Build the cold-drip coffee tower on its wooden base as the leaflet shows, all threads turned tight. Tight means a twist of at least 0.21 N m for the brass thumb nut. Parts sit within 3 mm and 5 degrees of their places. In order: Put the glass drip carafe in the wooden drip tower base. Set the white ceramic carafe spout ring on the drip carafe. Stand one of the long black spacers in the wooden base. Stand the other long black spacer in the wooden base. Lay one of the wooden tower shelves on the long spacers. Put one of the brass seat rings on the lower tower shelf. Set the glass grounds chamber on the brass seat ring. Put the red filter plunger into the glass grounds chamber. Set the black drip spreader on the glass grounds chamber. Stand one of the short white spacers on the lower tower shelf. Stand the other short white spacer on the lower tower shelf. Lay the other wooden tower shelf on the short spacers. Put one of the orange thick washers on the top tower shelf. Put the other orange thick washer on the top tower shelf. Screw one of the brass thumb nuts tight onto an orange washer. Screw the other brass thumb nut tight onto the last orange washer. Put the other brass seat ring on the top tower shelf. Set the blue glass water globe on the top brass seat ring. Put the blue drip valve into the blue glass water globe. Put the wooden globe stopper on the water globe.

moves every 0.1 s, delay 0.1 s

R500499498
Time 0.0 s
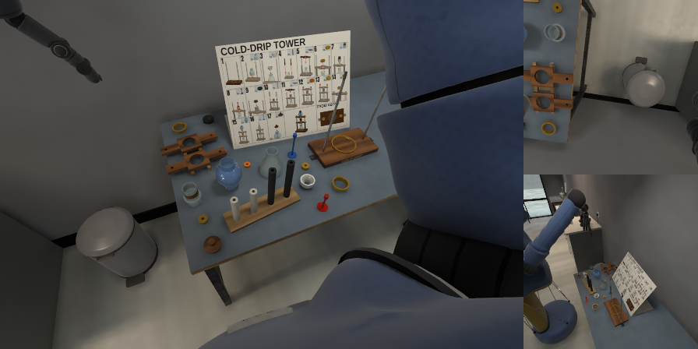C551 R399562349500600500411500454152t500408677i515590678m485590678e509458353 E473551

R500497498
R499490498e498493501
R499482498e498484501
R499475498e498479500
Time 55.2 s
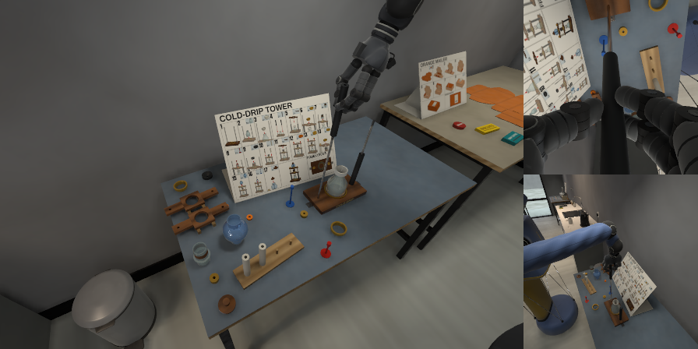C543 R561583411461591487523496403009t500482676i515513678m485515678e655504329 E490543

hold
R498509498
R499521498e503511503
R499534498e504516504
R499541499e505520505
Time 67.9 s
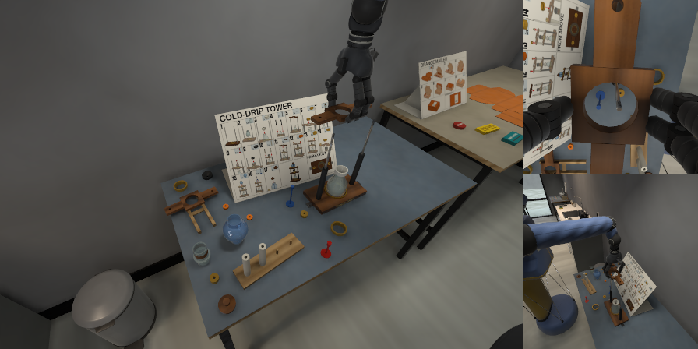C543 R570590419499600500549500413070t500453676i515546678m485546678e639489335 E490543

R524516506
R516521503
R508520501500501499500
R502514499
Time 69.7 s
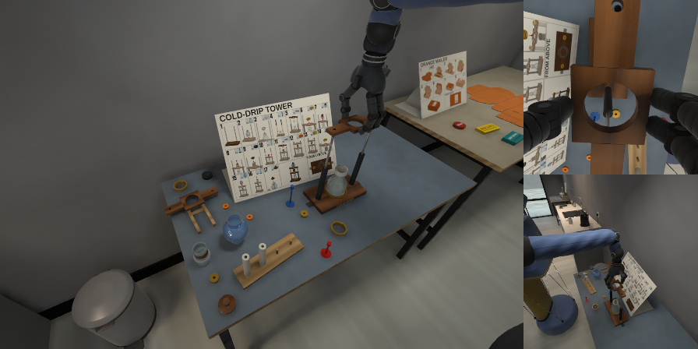C543 R580604421500600499547499412070t500453676i515546678m485546678e643496336 E490543

R499500498
R499501498
R499502499
R499502499
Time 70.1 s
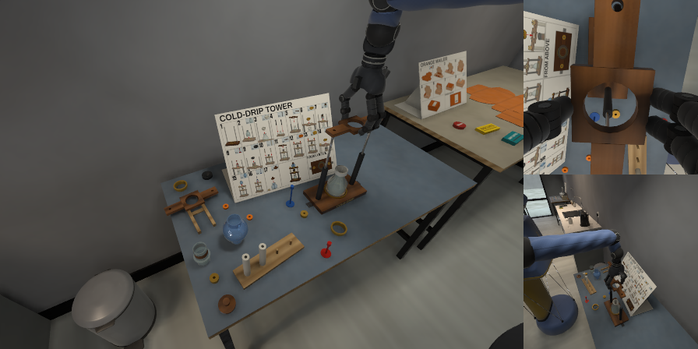C543 R579605421500600499547499412070t500453676i515546678m485546678e643497336 E490543

R499502499
hold
hold
hold
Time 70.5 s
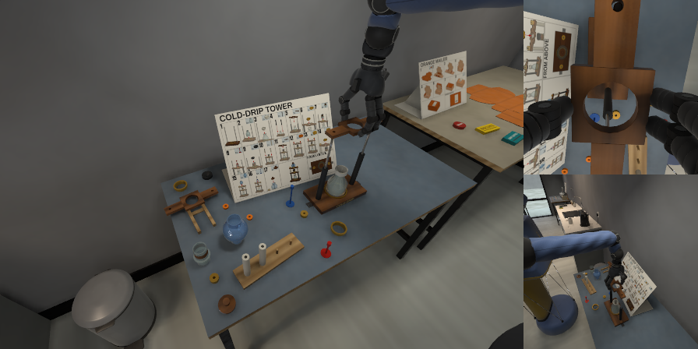C543 R579606421500600499547499412070t500453676i515546678m485546678e643497336 E490543

hold
hold
R498498498
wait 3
R499509498e499504503
R500521498e500510506
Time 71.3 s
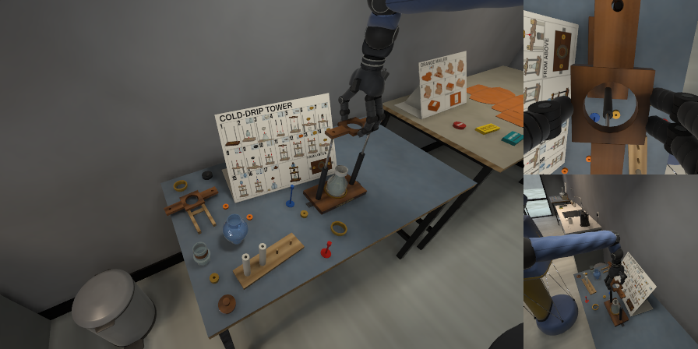C543 R579606421500600499547499412070t500453676i515546678m485546678e643497337 E490543

R500534499e501518509
R500542499e501522511
R500549499t500513498i500487498m500486497e501525512
R499545498t500513498i500490498m500490498e502526511
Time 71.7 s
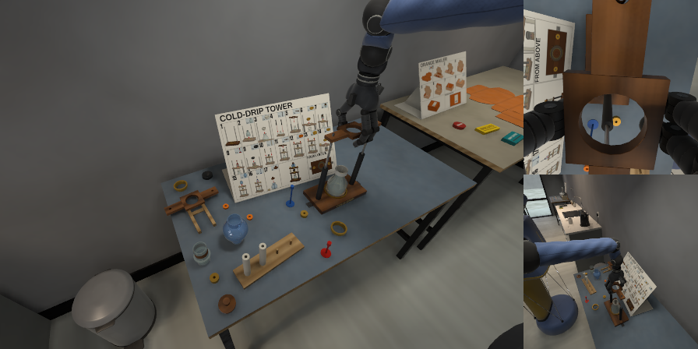C543 R579622421500600498547498412049t500465675i515536677m485536677e643505341 E490543

R499539497t500511499i500490499m500490499e507533509
R499526498t500509499i500491499m500492500e507530507
R500511498t500507499i500492500m500492500
R499501499t500507499i500493500m500493500
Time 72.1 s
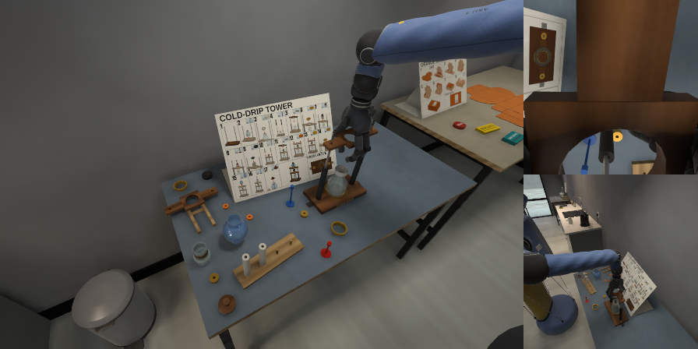C543 R579638421500600499547499412026t500476674i515525676m485526676e645515343 E490543

Rt500507499i500494499m500494499
Rt500507499i500494499m500494499
Rt500503500i500497500m500497500
Rt500499500i500501500m500501500
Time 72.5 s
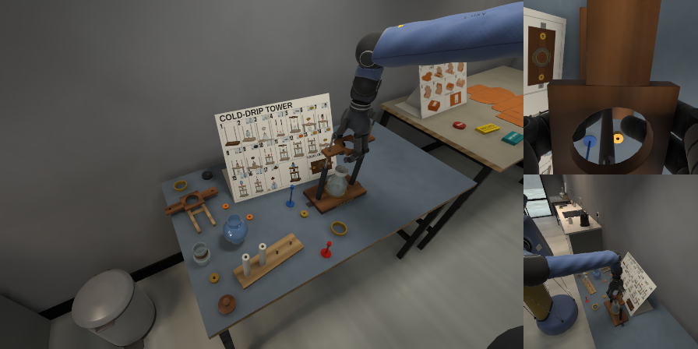C543 R579638421500600499547499412016t500481673i515520676m485520676e645515343 E490543

R499497499t500497500i500503500m500503500
R498497500t500496500i500504500m500504500
Rt500495500i500505500m500505500
Rt500493501i500507501m500507501
Rt500491501i500508501m500508501
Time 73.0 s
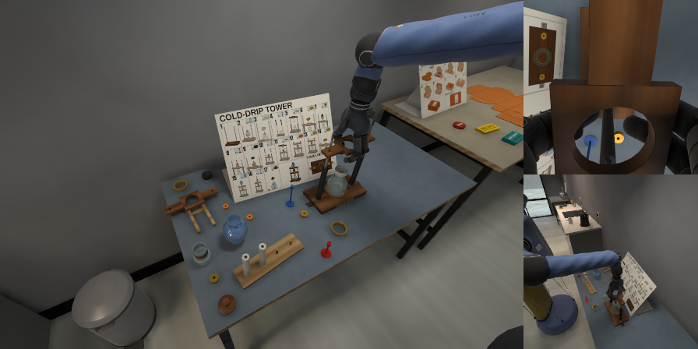C543 R579638421500600499547499412026t500476674i515525676m485525676e645515344 E490543

Rt500492502
Rt500494502i500505501m500504501
Rt500496502i500503501m500503501
hold
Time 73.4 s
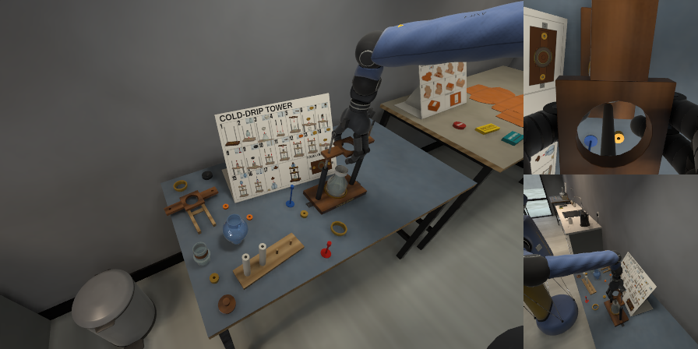C543 R579638421500600499547499412042t500467676i515532677m485532677e645515344 E490543

Rt500498501
hold
R499499499
R499501499
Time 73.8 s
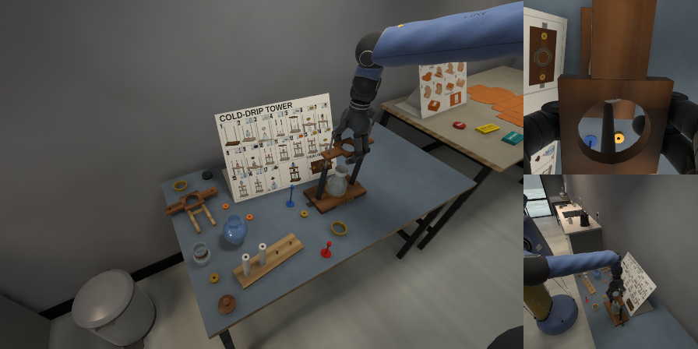C543 R579638421500600499547499412046t500465677i515533678m485533678e645515344 E490543

R499502499
R499503499
R500504499
R500504499
